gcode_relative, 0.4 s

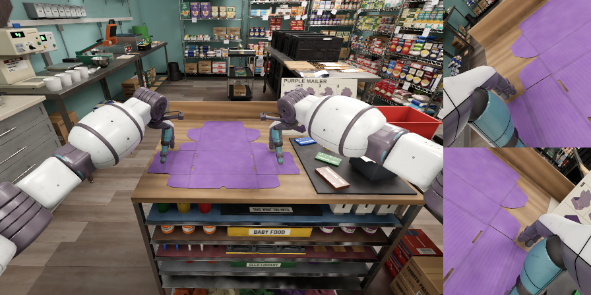R 973 -224 34, -14 -5 -99, 99 -3 -14, 119, tips 21 -14 152, 30 130 154, 6 130 154. L 975 223 37, -14 5 -99, -99 -3 14, 119, tips 21 14 152, 30 -130 154, 6 -130 154. Base. Head 0 31. Camera 226 0 513, 85 0 -52, 0 -100 0

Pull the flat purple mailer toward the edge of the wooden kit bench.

T1 G91 G1 X-1.2 Y0.2 Z-5.2
T2 G91 G1 X-1.3 Y0.3 Z-6.6
